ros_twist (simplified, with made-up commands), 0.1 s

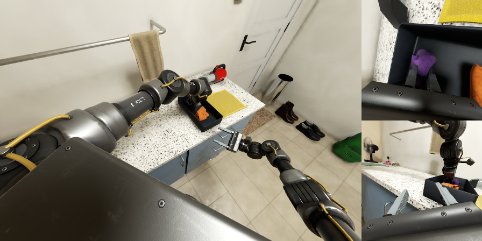R 539 -10 314, 0 100 9, 93 -3 38, 70. L 747 246 290, 46 40 -80, -40 -70 -58, 22. Base. Head 25 52. Camera 118 31 914, 56 26 -79, 42 -91 0

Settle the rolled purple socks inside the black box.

right_twist: {linear: {x: 0.000, y: 0.000, z: 0.000}, angular: {x: 0.00, y: 0.00, z: 0.00}}
right_gripper: {position: 0.070}
left_twist: {linear: {x: -0.014, y: -0.026, z: 0.002}, angular: {x: -0.23, y: 0.17, z: -0.05}}
left_gripper: {position: 0.054}
cmd_vel: {linear: {x: 0.000, y: 0.000}, angular: {z: 0.00}}
head: {pan: 0.00, tilt: 0.00}
